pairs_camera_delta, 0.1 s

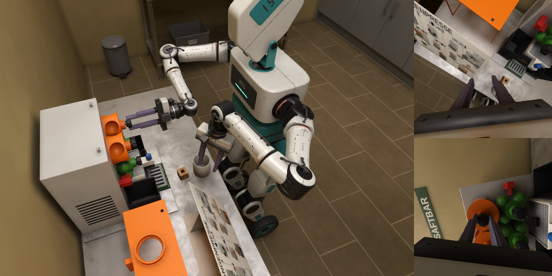R -312 -62 1156, -93 27 -24, 11 85 51, 33. L 4 99 1071, -18 71 68, -88 -43 21, 52. Base. Camera 1190, 0 -66 -75

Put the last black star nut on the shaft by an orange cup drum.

R: position x=-6 y=+2 z=-2 rotation rx=-23.3 ry=+6.5 rz=-6.4 grip=-10 | L: position x=-1 y=+1 z=+0 rotation rx=+0.0 ry=+0.1 rz=+0.0 | base forward=+0 left=+0 turn_left=+0.0
